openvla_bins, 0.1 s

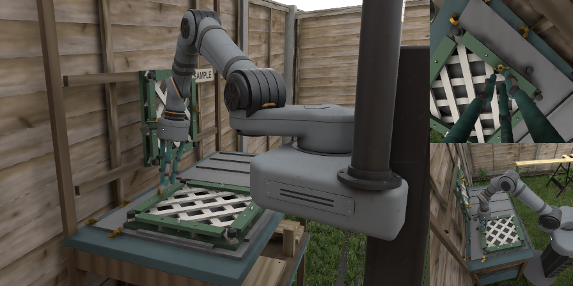R -153 119 1174, -13 98 17, -84 -20 51, 24. Base. Camera 476, -1 -97 -22

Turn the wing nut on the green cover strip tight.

128 129 128 131 128 119 0 128 128 128
